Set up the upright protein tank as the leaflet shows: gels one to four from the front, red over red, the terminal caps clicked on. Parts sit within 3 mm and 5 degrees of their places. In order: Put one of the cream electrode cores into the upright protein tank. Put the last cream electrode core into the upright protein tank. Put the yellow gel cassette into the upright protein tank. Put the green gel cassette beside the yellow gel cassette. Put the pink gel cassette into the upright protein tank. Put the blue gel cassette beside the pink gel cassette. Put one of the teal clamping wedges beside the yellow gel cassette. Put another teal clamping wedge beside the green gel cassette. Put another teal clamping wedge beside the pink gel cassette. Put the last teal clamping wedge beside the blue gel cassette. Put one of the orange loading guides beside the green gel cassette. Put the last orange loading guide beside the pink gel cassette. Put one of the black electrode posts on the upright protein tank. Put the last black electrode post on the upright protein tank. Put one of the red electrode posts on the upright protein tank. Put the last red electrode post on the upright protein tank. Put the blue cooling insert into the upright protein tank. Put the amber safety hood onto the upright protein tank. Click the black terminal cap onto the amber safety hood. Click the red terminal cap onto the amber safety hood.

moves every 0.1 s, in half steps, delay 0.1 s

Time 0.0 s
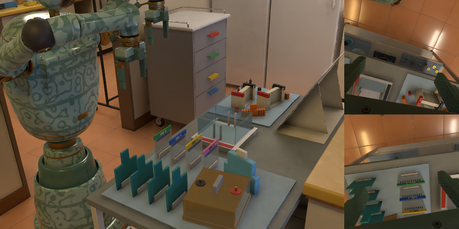C525 R464609551501600500550500587110e408555504 L482596635500600500550499586110e457539703

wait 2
R499500502497496501500e506516496
R498500504496494500500e517540492
R500502504496494500500e524558489
R500500500e525570491 L497498501
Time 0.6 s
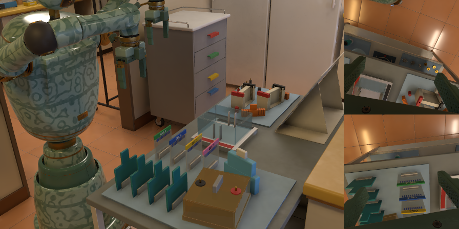C525 R464609551500600498548501588110e409558503 L482596635500600500550499586110e457539703

R501498498501502498500e523572492 L497498501
R502498496503506499500e516562494
R499500497503504499500e510540498
R500500500502502501500e504520500
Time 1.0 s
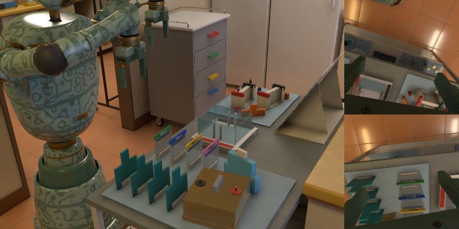C525 R464609551501600499549501587110e414573501 L482596635500600500550499586110e457540703

Re502504501
hold
hold
hold
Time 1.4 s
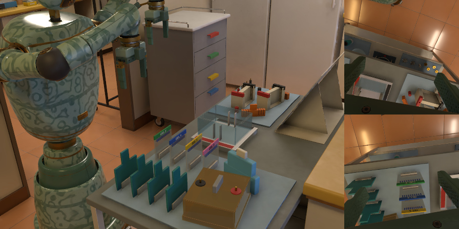C525 R464609551500600500550500587110e414575501 L482596635500600501550499586110e457540703

B501501500
B503503499
R500500500 B506505499
B509507498
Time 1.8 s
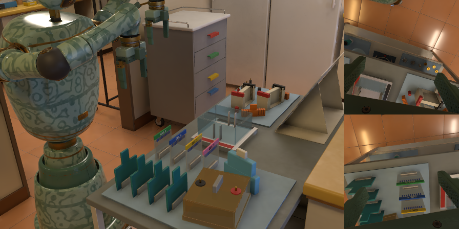C525 R464609551500600500550500587110e415575502 L482596635500600501550499586110e458539703

B512509498
B514511497
B517513497
B519514496
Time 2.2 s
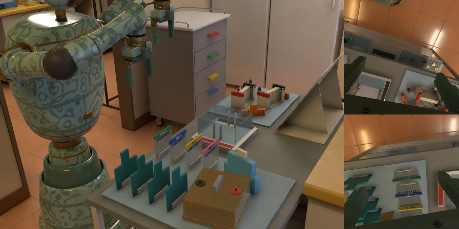C525 R470609551500600500550500587110e420575502 L488596635500600501551499586110e464540703

B520516496
B522518496
B524519496
B526519495
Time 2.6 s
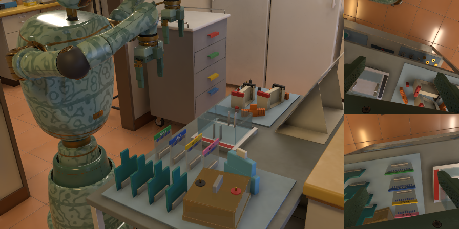C525 R480609551500600500551500586110e430575503 L499596635500600501552499586110e476540704

B527520495
B527521495
B527522494
B528522494
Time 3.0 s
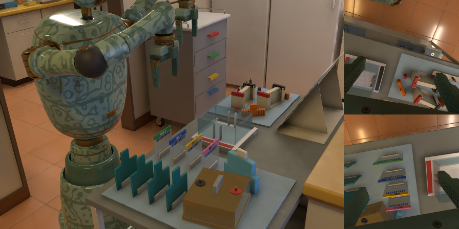C525 R493609551500600500552500585110e442575504 L514596635500600501553499585110e491540704

B528521495
B527521495
B526521495
B526520495
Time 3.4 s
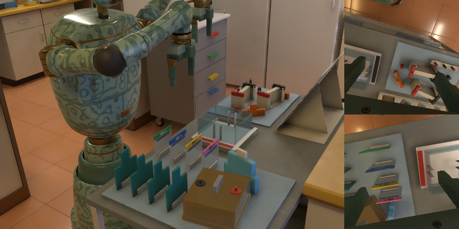C525 R507609551500600500554500584110e455575505 L529596635500600501554499584110e507540704

B525519495
B523518496
B521516496
B519515496
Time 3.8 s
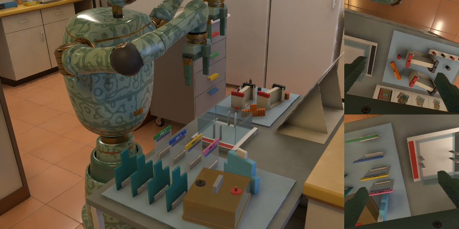C525 R520609551500600500555500584110e467575505 L543596634500600501556499583110e522540704

B517514497
B515512497
B512509498
B510507498
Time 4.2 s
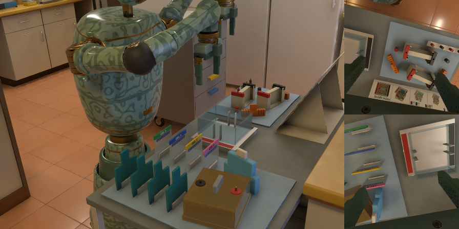C525 R528609551500600500556500583110e475575505 L552596634500600500556500583110e532540703

B507505498
B504504499
hold
hold
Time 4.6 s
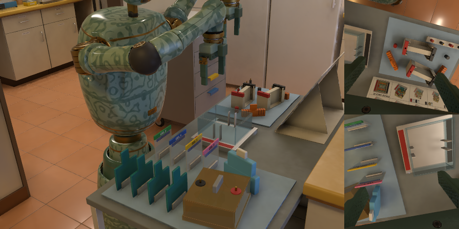C525 R532609550500600500556500583110e478575506 L556596633500600501557499582110e537540703

hold
hold
hold
hold
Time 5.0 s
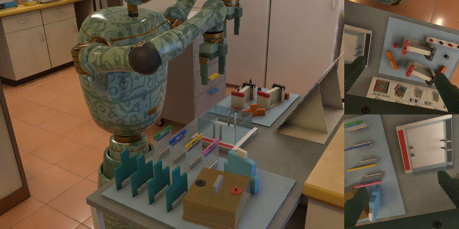C525 R532609551500600500556500583110e478575506 L556596634500600501557499582110e537540703

hold
hold
L501500503
L506500511498504499500
L515502526499508497500e494516524
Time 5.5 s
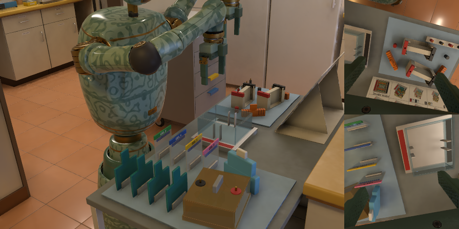C525 R532609551500600500556500583110e478575506 L556596634500600501557499582110e537540703

L525506543499512497500e490524535
L533512555497520497500e487536545
L535522565496528498500e488552554
L536534570496534498500e491566557
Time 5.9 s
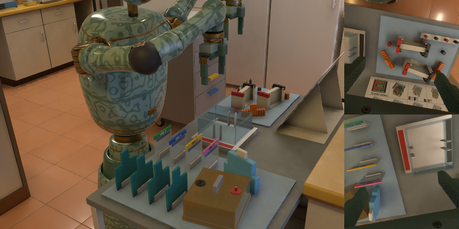C525 R532609551500600500556500583110e478575506 L561598642502600498564500577110e535545711

L532548568496542498500e495578552
L528560557496552500500e503588545
L523570543497560501500
L518576523500568500500
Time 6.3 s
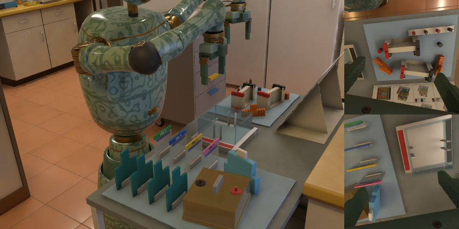C525 R532609551500600500556500583110e478575506 L568607655500600493585503553110e534562722

L514578504500574500500e530592502
L511572485501576498500e540590487
L510564472503576497500
L509554465504574495500e544564469
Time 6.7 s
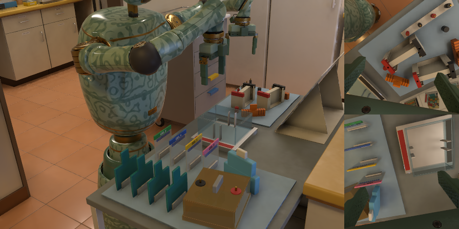C525 R532609551500600500556500583110e478575506 L572623657496600493600504503110e540582723

L507544464505568493500e538548468
L505530463506558492500e533532468
L504520469505546493500e528522471
L503512477504532495500e520512478
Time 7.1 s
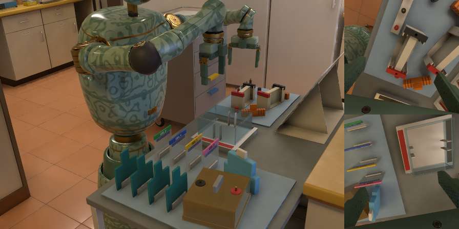C525 R532609551500600500556500583110e478575506 L574633649498600498589501455110e549593716

L500506489503516497500
L500500496
hold
L499498502498500499500
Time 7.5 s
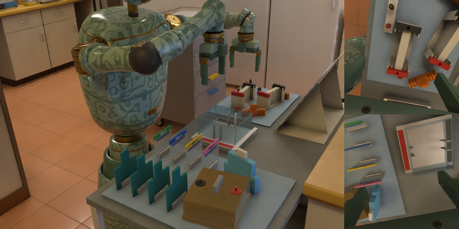C525 R532609551500600500556500583110e478575506 L575634646500600500581500442110e552595712

hold
R497502497500504500493 L500500500500500500484
R490508487500518500500
R481518472500534500480 L498502499500500500460
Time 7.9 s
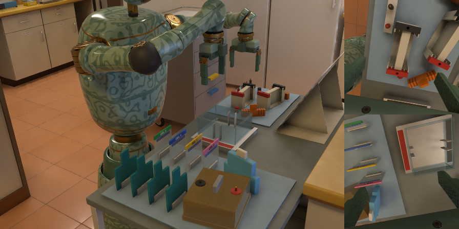C525 R532609550500600500557500582108e478575505 L575634646500600500581500441102e552595713

R470528459500550500500 L498506499498500499465
R463534449500564500486 L498520499498500499475
R463536445500568500500e456548461 L499552502500500500500
R463536445500568500486e454544465 L499576502
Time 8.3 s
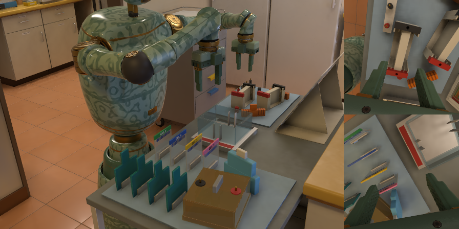C525 R526615542500600500582500558074e472581499 L575637646501600499581499441039e551595713

R464536448500568500500e446534464 L500576500
R462536447500570500485e444522467 L498558499
R462538447500570500500 L497532501
R462536447500568500486
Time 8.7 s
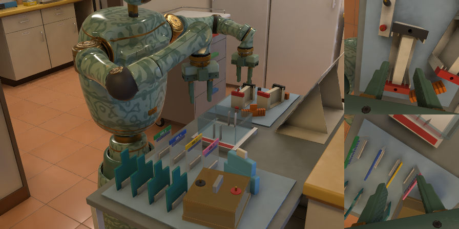C525 R519623531501600500600499510045e461589491 L575651646500600499581500441039e550599714

R463536445500568500500
R466534448500566500491e442520482
R471530457500556500500
R477522466500542500500
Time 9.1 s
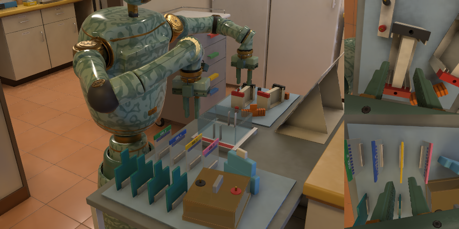C525 R511631519501600500592499460022e448595486 L575653646500600499581499441039e550599714

R488512482500524500500
hold
hold
hold
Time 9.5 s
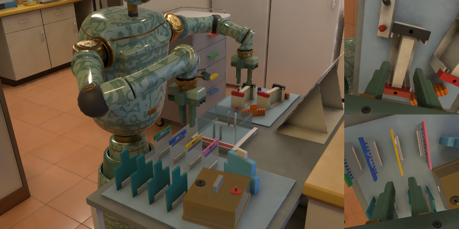C525 R508634514501600500582499442022e443597485 L575653646500600499581499441039e550598714

hold
L500512496
L499528493
L499538497
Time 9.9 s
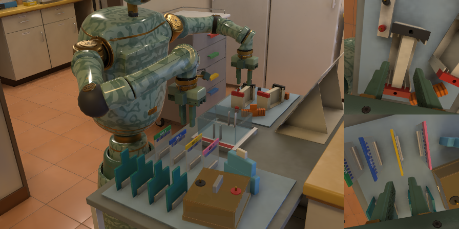C525 R508634514501600500582499443022e443597485 L575654645500600499581499441039e550599714

L498538499
R497498501 L498538499
L498534499
L499520502
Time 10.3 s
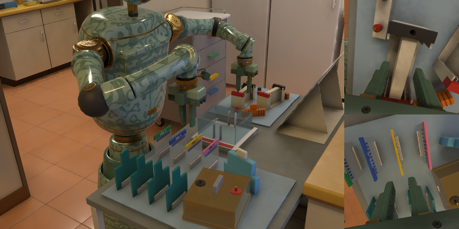C525 R508634514501600500582499443022e443597485 L575662645500600499581500442039e550602713

L500506500500498500461
hold
hold
hold
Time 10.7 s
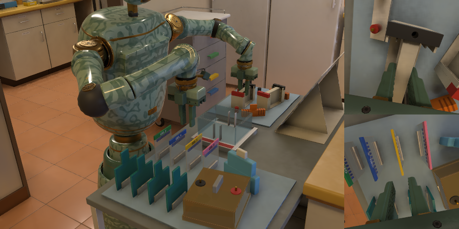C525 R508634514501600500582499443022e443597485 L575665645500600499582500442020e550603713

L500494500
L498472499
L495444496
L487420479
L476412459500502500500
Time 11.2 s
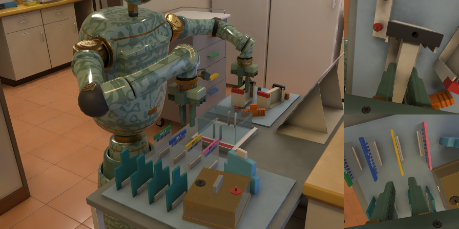C525 R508634514501600500582499443022e443597485 L574659644500600499582500442020e550601713

L463424434
L450444413501500498500
L442460401501500498500
L440468396
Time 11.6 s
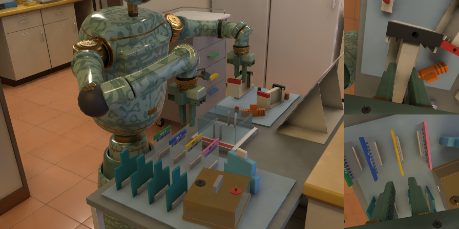C525 R508634514501600500582499443022e443597485 L567644632501600500581499442020e558603703

L438472395500502500500
L440472396
L439472398500500500500
L437472397e520476372
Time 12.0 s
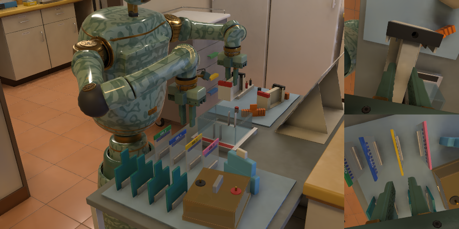C525 R508634514501600500582499443022e443597485 L553638608502600501581499442020e570601671

L437472397501500498500e509476371
L439474398
L443488404
L450504418498500499500
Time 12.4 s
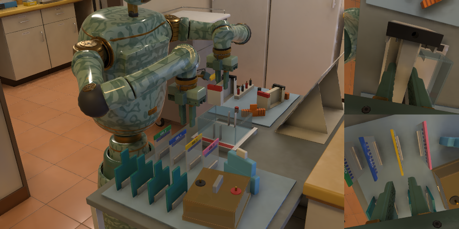C525 R508634514501600500582499443022e443597485 L542633589503600503581499442020e571596651

L469526450e484528445
L486538481
L496528498
hold
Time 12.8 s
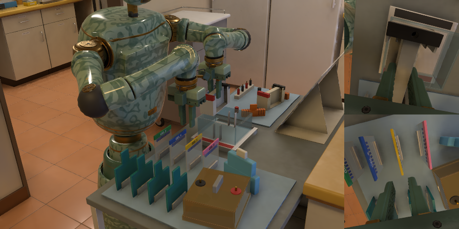C525 R508634514501600500582499443022e443597485 L535638577503600502581499442020e568600637

hold
L497498501
hold
hold
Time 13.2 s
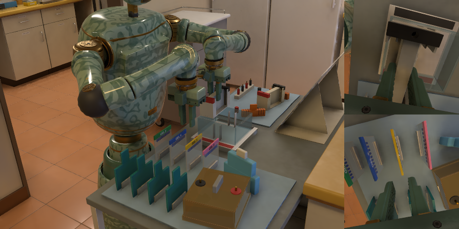C525 R508634514501600500582499443022e443597485 L535640577503600502581499442020e567601638

L499504502
L498510504502500501500
L498510504
L499508502
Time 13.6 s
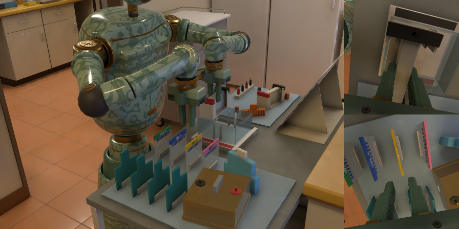C525 R508634514501600500582499443022e443597485 L535641578502600503581500442020e567602638

L498504499
L496502498
L496504498
L498506499499500502500
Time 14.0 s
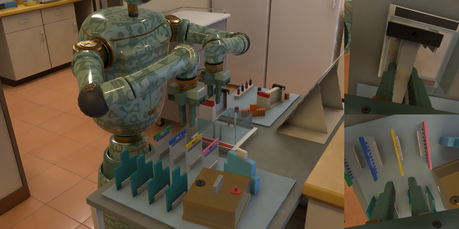C525 R508634514501600500582499443022e443597485 L535643577502600503581500442020e567604638

L498508504497500503500
L498510506494500504500
L499512506
L501516503497500501500
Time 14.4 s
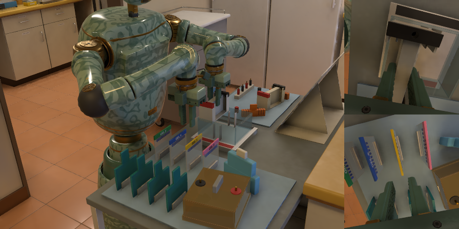C525 R508634514501600500582499443022e443597485 L535646578500600500581500442020e567607640

L500528500
L500540500e489542506
L499548502
L497550501
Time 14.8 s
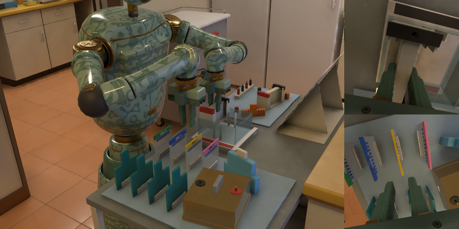C525 R508634514501600500582499443022e443597485 L535653578500600499581500442020e566613641

L497540501
L499528502
L500514500
hold
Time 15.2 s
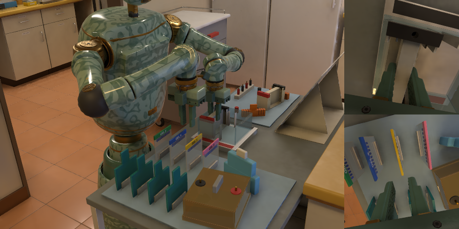C525 R508634514501600500582499443022e443597485 L535661578500600499581500442020e563621643

hold
hold
L499502502500500500510
L499502502500500500507
hold
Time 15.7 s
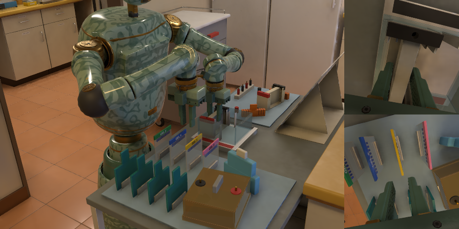C525 R508634514501600500582499443022e443597485 L535661578500600499581500442030e563622643

hold
L500484500
L500460500
L503440503e517456496
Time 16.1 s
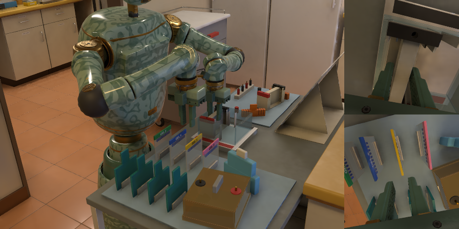C525 R508634514501600500582499443022e443597485 L535659578500600499581500442027e563621643

L511428511e518448503
L531438529499504502503
L563462555500506500500
L585484576500508500500
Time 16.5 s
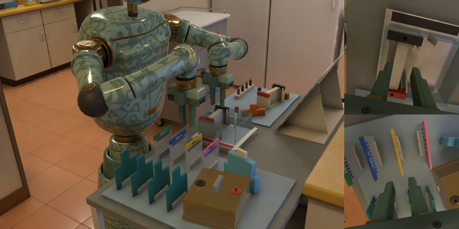C525 R508634514501600500582499443022e443597485 L540646582500600498580499440030e567611645

L592494581500508500500e507504601
L591498582502508501500e498508597
L591498582503508499500e492504590
L591496582501508498504e487500586
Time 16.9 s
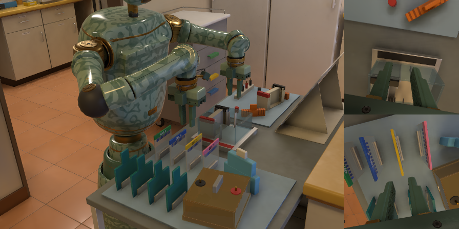C525 R508634514501600500582499443022e443597485 L561645601499600499576499435030e568611671

L593496583501508498500e484500578
L593496583501508498500e482500568
L591498582503508499500
L591498582503508499503
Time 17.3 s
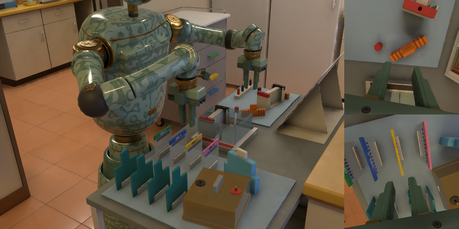C525 R508634514501600500582499443022e443597485 L579644616500600498572499431034e565611683

L592496581501508498500
L590502580501508498500
L586512578501508498500e488512519
L565526561501506498500e488524508
